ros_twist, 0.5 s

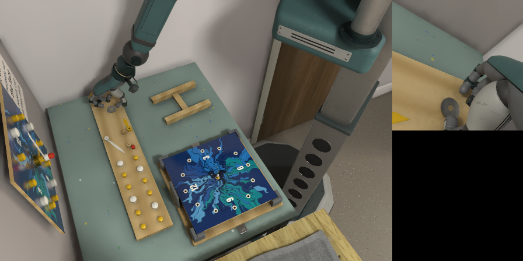R 531 457 21, -4 5 -100, 79 62 0, 24, tips 16 19 106, 17 74 107, 7 44 75. Base. Camera -119 861 840, 35 -48 -80, -81 -59 -1

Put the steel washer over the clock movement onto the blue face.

twist: {linear: {x: -0.002, y: -0.001, z: -0.024}, angular: {x: 0.00, y: 0.00, z: 0.00}}
gripper: {position: 0.025}
thumb: {thumb_x: 0.000, thumb_y: 0.000, thumb_z: 0.000}
index: {index_x: 0.000, index_y: 0.000, index_z: 0.000}
middle: {middle_x: 0.000, middle_y: 0.000, middle_z: 0.000}
cmd_vel: {linear: {x: 0.000, y: 0.000}, angular: {z: 0.000}}
